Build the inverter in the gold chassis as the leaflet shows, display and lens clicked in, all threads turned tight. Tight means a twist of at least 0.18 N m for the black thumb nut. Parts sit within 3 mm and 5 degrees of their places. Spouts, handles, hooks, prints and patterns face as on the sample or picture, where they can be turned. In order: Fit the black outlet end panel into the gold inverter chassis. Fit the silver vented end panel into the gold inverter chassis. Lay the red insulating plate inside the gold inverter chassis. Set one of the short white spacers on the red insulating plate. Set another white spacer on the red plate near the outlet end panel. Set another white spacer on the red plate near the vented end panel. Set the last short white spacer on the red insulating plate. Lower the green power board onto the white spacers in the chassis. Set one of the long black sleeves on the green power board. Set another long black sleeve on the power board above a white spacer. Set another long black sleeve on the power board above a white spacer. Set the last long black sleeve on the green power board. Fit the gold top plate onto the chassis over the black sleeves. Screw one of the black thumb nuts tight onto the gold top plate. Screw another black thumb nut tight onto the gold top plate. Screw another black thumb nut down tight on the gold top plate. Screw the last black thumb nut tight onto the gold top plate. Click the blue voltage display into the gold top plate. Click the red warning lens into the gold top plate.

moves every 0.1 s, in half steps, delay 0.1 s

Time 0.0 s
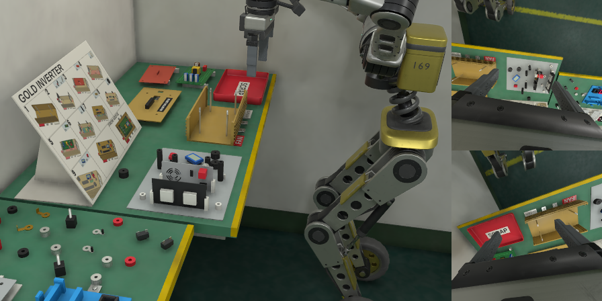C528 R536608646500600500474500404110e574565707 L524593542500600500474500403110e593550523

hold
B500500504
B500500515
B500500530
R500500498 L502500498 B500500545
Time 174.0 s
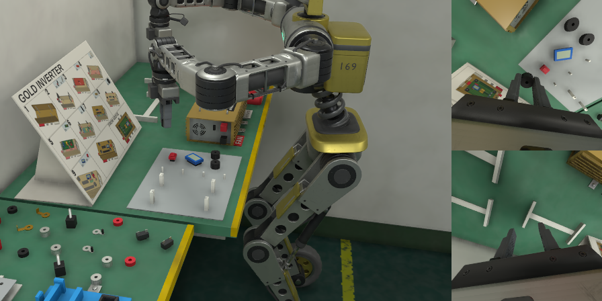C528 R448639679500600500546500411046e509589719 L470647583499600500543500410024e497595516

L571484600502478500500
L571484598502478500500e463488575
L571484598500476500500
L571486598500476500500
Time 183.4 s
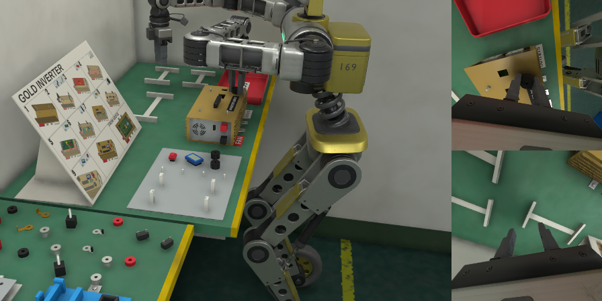C528 R448639679500600500546500411046e509589719 L514650644500600500580500440023e488594577

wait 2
L500500500500548500500
L500500500500594500500
L500500500500610500500
L500500500500610500500
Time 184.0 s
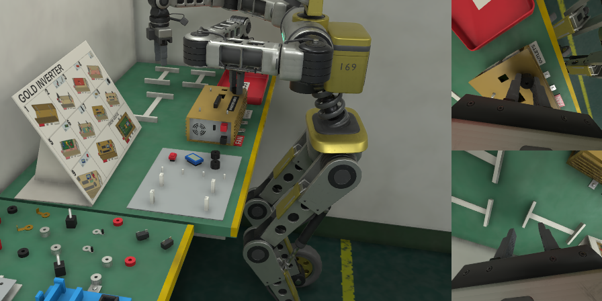C528 R448639679500600500546500411046e509589719 L514650644500600500546500411023e488594577

L500500500500612500500
L500500500500612500500e500494500
L500500500500612500500
L500500500500612500500
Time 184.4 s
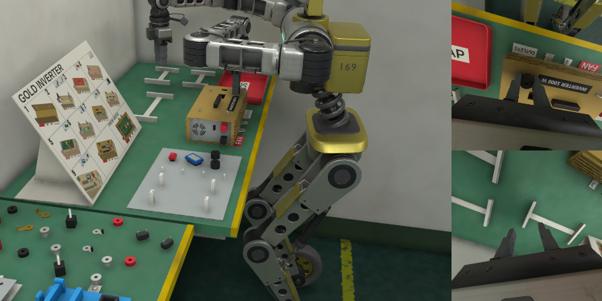C528 R448639679500600499546500411046e509589719 L514650644500600500465500406023e488594577

L500500500500610500500
L500500500500610502500
L500500500500612502500
L500500500500612502500
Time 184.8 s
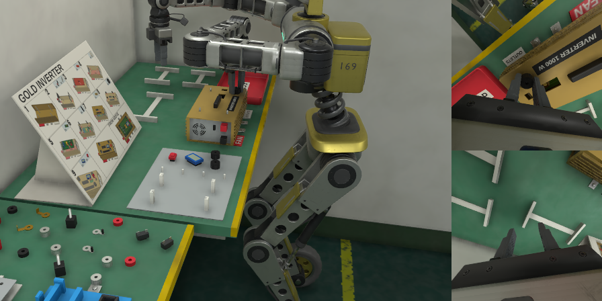C528 R448639679500600500546500411046e509589719 L514650644500600500407500463023e488594577

L500500500500612502500e498492500
L500500500500612502500
L498500500500612502500
L498500500500612502500
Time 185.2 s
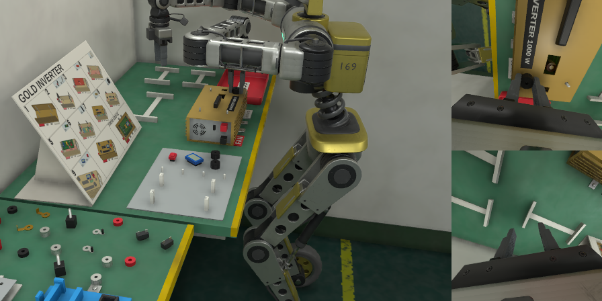C528 R448639679500600500546500411046e509589719 L514650644500600500410500544023e488594577

L498500500500612502500
L498500500500612502500
L498500500500612502500
L498500500500610502500e498494500
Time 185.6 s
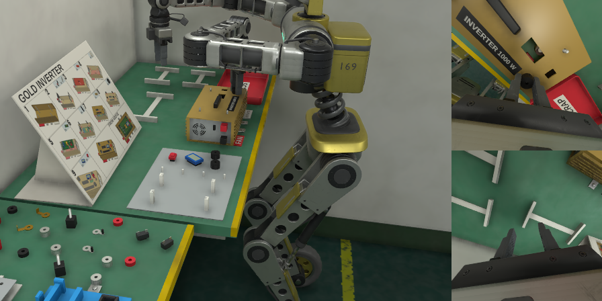C528 R448639679500600500546500411046e509589719 L514650644500600500473500596023e488594577

L498500500500610502500
L498500500500612502500
L498498500500612500500
L498498500500612500500
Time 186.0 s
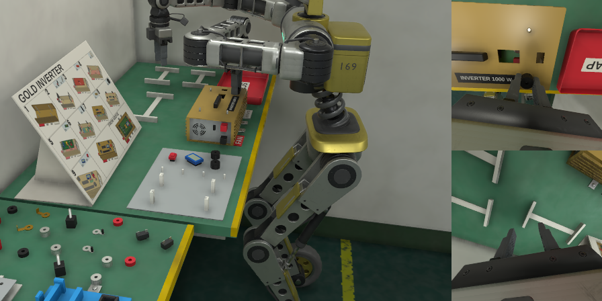C528 R448639679500600500546500411046e509589719 L514651644500600500562500579023e488594577

L498498500500612500500e498496498
L498498500500612500500
L498498500500612500500
L500498500500604500500
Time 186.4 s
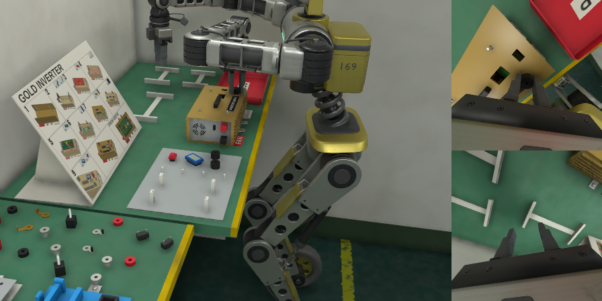C528 R448639679500600500546500411046e509589719 L514651644500600500599500517023e488594577

L500498500500564500500
L500498500500522500500
hold
hold
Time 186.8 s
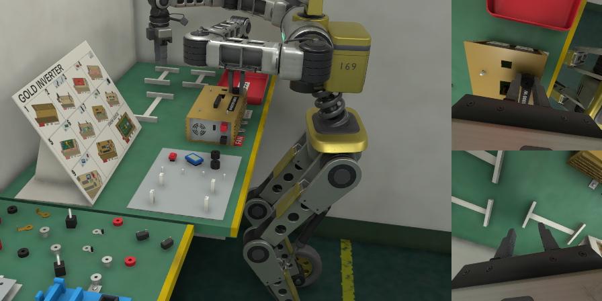C528 R448639679500600500546500411046e509589719 L514651644500600500598500478023e488594577

hold
hold
hold
L500496500
hold
hold
L500496500500500500515
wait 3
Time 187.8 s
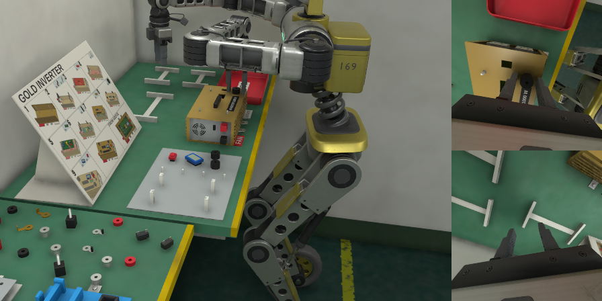C528 R448639679500600500546500411046e509589719 L514650644500600500598500478038e488594577

L500502500500476500500e498496500
L500502500500432500500
L500500500500400500500
L500500500502390500500
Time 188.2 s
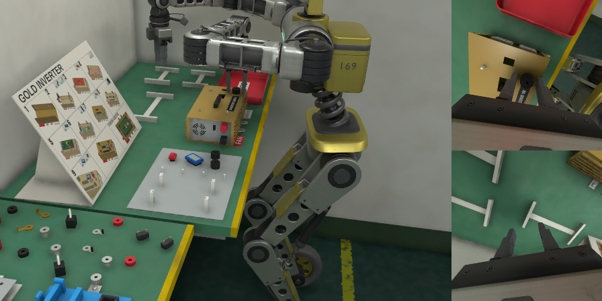C528 R448639679500600500546500411046e509589719 L514650644500600500598500521038e488593577

L500500500502388500500e498498500
L500500500500388500500
L500500500500388500500
L502500500500388500500
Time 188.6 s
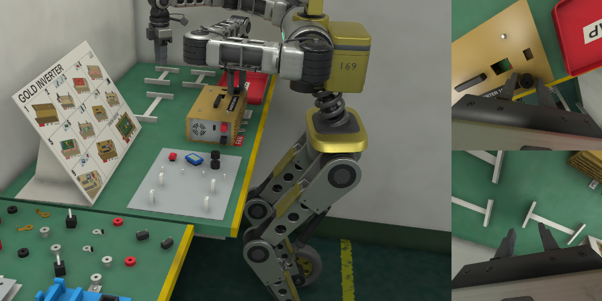C528 R448639679500600500546500411046e509589719 L514650644500600500549500587038e488593577

L500500500500390500500e500496502
L500500500500390500500
L500500500500388500500
L500500500500388500500
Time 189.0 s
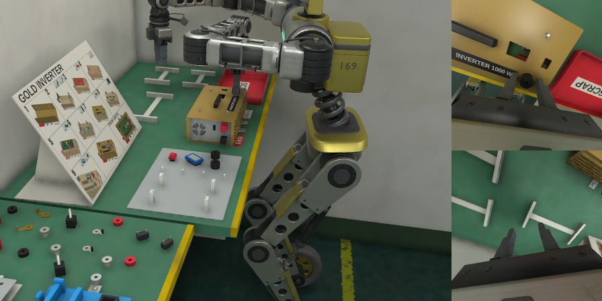C528 R448639679500600500546500411046e509589719 L514650644499600500479500598038e488593577

L500500500500388500500e498498498
L500500500500388500500
L500500500500388500500
L500500500502390500500
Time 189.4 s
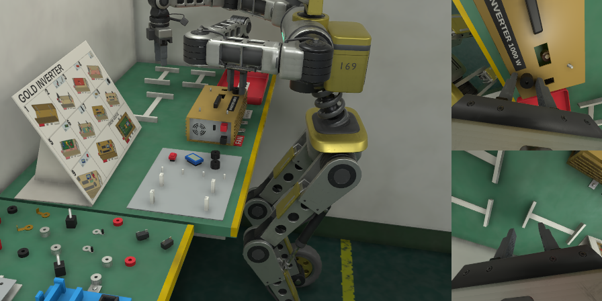C528 R448639679500600500546500411046e509589719 L514650644499600500413500549038e488593577

L500500500502390500500e498498498
L500500500500388500500
L500500500500388498500
L500500500500388498500
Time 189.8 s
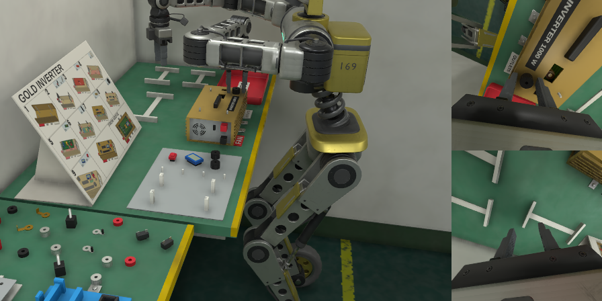C528 R448639679500600500546500411046e509589719 L514650644499600500405499469038e488594577

L500500500500388500500e498496500
L500500500500388500500
L500500500500390500500
L500500500500390500500
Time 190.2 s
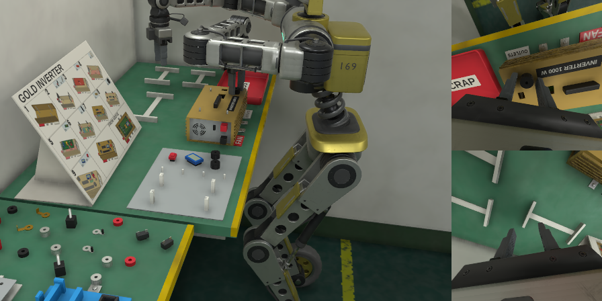C528 R448639679500600500546500411046e509589719 L514650644500600500460500408038e488594577

L500500500500388500500e498498500
L500500500502388500500
L500500500500388500500
L500500500500388500500
